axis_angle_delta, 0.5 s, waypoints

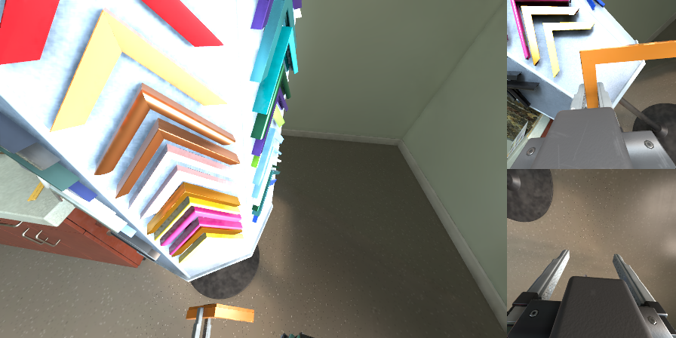R 327 -82 738, 0 0 -100, 0 -100 0, 80. L 237 199 943, 84 55 0, 38 -59 -71, 19. Base. Camera 266 44 1634, 56 38 -73, 56 -83 0

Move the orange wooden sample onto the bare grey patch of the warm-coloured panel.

right position: -0.1 0.0 0.0
left position: 7.1 5.2 -1.1; rotation: -0.01 -0.02 1.00 19.9; gripper: 0.0
base: 0.0 0.0 0.0
